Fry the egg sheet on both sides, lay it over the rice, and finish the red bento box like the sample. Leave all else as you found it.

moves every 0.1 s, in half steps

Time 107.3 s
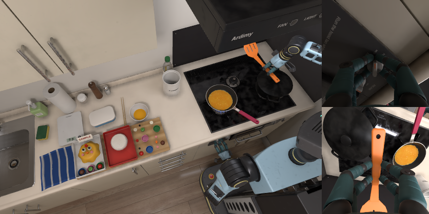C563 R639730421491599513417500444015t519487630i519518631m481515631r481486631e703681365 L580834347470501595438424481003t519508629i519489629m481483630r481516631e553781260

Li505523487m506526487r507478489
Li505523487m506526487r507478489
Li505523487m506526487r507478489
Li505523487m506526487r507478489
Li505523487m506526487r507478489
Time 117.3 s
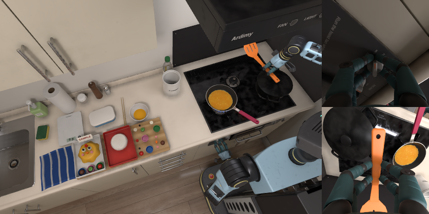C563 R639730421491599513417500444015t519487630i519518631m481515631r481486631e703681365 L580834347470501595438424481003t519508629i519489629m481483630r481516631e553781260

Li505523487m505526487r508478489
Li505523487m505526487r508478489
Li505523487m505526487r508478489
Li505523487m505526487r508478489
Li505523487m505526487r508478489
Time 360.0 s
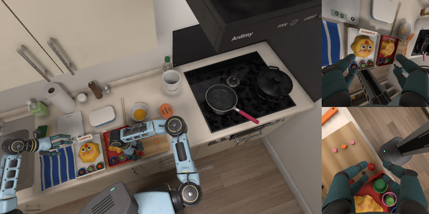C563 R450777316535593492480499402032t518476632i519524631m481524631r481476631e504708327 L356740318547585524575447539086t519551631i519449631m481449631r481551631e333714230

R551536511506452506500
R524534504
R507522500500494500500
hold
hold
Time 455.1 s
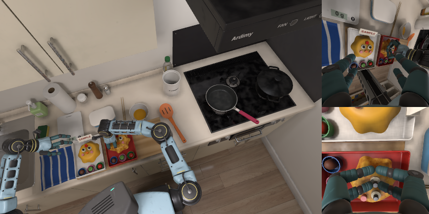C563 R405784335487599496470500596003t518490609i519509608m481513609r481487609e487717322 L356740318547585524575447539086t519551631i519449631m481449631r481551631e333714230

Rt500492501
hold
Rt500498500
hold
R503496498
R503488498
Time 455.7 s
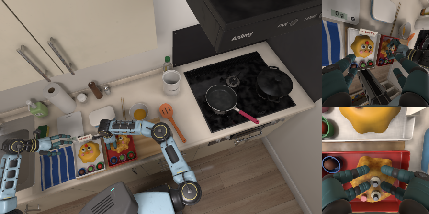C563 R405784335487599496470500596019t518482609i519517609m481518609r481482609e487717322 L356740318547585524575447539086t519551631i519449631m481449631r481551631e332714230

R509478499500498500500
R534470502500490500500
R566468504500480500500e563478522
R599478505500470500500e594478527 Le501496502
R621488506500464500500e611486524
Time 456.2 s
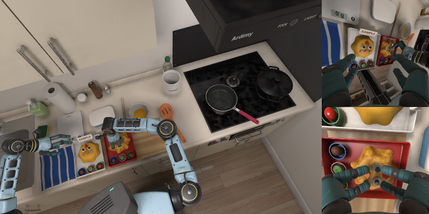C563 R414779335487599495461500592019t518482609i519517609m481518609r481482609e496714325 L356740318547585524575447539086t519551631i519449631m481449631r481551631e332713230

R634496507500460500500e616496518
R635498506499460498500e622500507
R635500506499458498500e617496499
R635500506499458498500
R635500506499458498500
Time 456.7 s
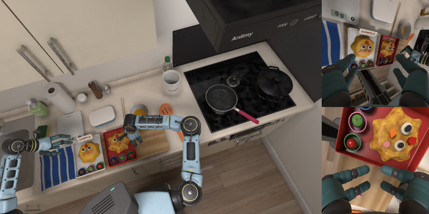C563 R439778337488599492438499579019t518482609i519517609m481518609r481482609e523712327 L356740318547585524575447539086t519551631i519449631m481449631r481551631e332713230

R635502506499460498500
R628510506499462498500
R616524506499464498500
R585546504498474497500
R550566502498484497500e523516491
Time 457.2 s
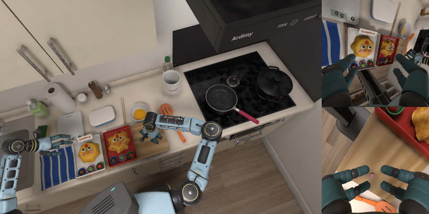C563 R468782339491599489417499556019t518482609i519517609m481518609r481482609e544715320 L356740318547585524575447539086t519551631i519449631m481449631r481551631e332713230

R522566501e502516499
R507556500
R502532499
hold
hold
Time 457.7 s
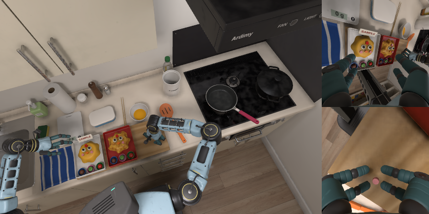C563 R470793339493599488416501554019t518482609i519517609m481518609r481482609e544717320 L356740318547585524575447539086t519551631i519449631m481449631r481551631e333714231

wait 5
Rt500497500i500503500m500503501r500497501
hold
Rm500503500r500498500
hold
R502500499
R503506501
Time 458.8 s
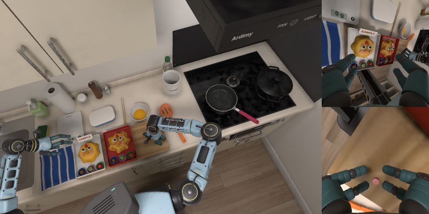C563 R470793339493599488416500554025t518479609i519520609m481521609r481480609e544717320 L356740318547585524575447539086t519551631i519449631m481449631r481551631e333714231

R502514503
R502520503
R503522501
R501516497
hold
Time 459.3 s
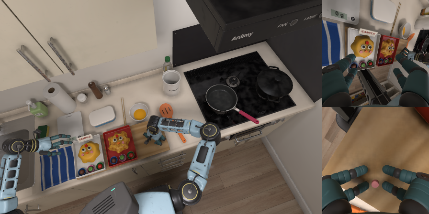C563 R470796340493599488416500554025t518479609i519520609m481521608r481480608e543719321 L356740318547585524575447539086t519551631i519449631m481449631r481551631e333714231

Rm500500501r500499501
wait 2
Rt500505499i500495499m500496501r500504501
Rt500505500i500495500
Rt500505500i500495500m500496501r500504501
R503504498t500505500i500495500m500496501r500504501
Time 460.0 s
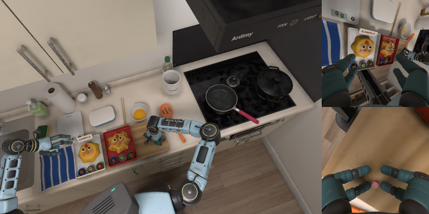C563 R470796339493599489416500554016t518484609i519516609m481517608r481483608e543719321 L356740318547585524575447539086t519551631i519449631m481449631r481551631e333714231

Rt500505500i500495500m500496501r500504501
Rt500505500i500495500m500496501r500504501
Rt500505500i500495500m500501501r500499501
Rt500505500i500495500r500498501
Rt500505500i500495500
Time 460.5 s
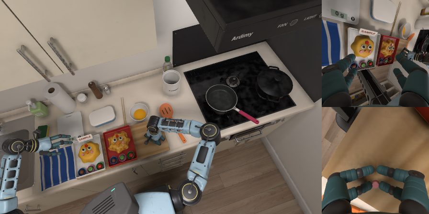C563 R470796340493599489416500554001t518492609i519509609m481514608r481486608e543719321 L356740318547585524575447539086t519551631i519449631m481449631r481551631e333714231

Rt500503500i500497500m500501501r500499501
Rt500500499i500499498m500498500r500502500
Ri500499498
hold
Rt500501499i500498499r500502500
R503500498t500502498i500496497m500495498r500505498
R503494498t500503497i500495496
R503480498t501500500i500500499m500499500r500501500
R501460497t500500501
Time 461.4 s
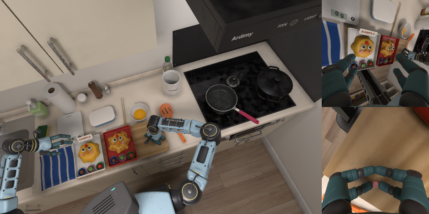C563 R471794340493599488416500554000t519493608i519507608m481514608r481487608e544719321 L356740318547585524575447539086t519551631i519449631m481449631r481551631e333714231

R501456497
R501470497
Rt500501499i500498499m500498499r500502499
Rm500497499r500503499
Rt500502499i500497499
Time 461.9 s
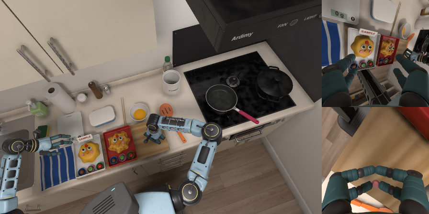C563 R470790339493599488416500554000t519493608i519507608m481514608r481487608e544717320 L356740318547585524575447539086t519551631i519449631m481449631r481551631e333714231

Rt500501500i500499500m500498499r500502499
hold
R502496499
R502480499
R499460498
R479442492
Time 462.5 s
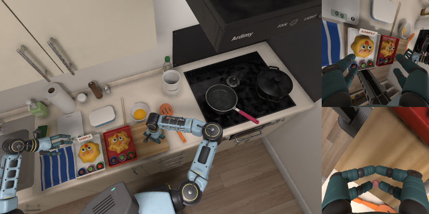C563 R470786339493599488416500554000t519493609i519507608m481514608r481487609e545716320 L356740318547585524575447539086t519551631i519449631m481449631r481551631e333714231

R451436485e466474516
R415452477e431480528
R390474474e408484533
R376492470
R372496468
